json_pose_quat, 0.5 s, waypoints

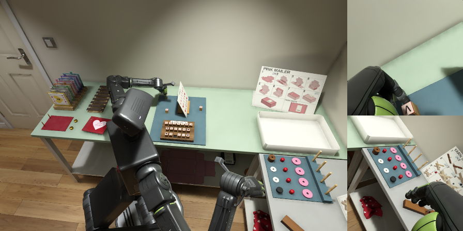R 359 -373 292, 0 0 -100, 100 0 0, 96, tips 15 -12 123, 21 106 124, 4 106 125, -13 107 122, -28 104 102. L 406 591 45, 13 -6 -99, -43 -90 0, 7, tips 15 -30 124, 16 -60 125, 7 -43 70, -10 -41 62, -21 -40 56. Base. Camera -21 -593 1107, 26 64 -72, 92 -40 -2
{"right": {"position": [0.359, -0.373, 0.292], "rotation": [0.001, -0.707, -0.707, 0.000], "gripper": 0.096, "thumb": [0.015, -0.012, 0.123], "index": [0.021, 0.106, 0.124], "middle": [0.004, 0.106, 0.125], "ring": [-0.013, 0.107, 0.122], "little": [-0.028, 0.104, 0.102]}, "left": {"position": [0.406, 0.591, 0.045], "rotation": [0.013, 0.973, -0.219, 0.068], "gripper": 0.007, "thumb": [0.015, -0.030, 0.124], "index": [0.016, -0.060, 0.125], "middle": [0.007, -0.043, 0.070], "ring": [-0.010, -0.041, 0.062], "little": [-0.021, -0.040, 0.056]}, "base": [0.000, 0.000, 0.000]}

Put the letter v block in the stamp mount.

{"right": {"position": [0.359, -0.374, 0.292]}, "left": {"position": [0.372, 0.552, 0.095], "rotation": [0.023, 0.918, -0.389, 0.068], "gripper": 0.000, "thumb": [0.016, -0.043, 0.120], "index": [0.018, -0.046, 0.120], "middle": [0.007, -0.044, 0.066], "ring": [-0.010, -0.041, 0.058], "little": [-0.021, -0.041, 0.053]}}
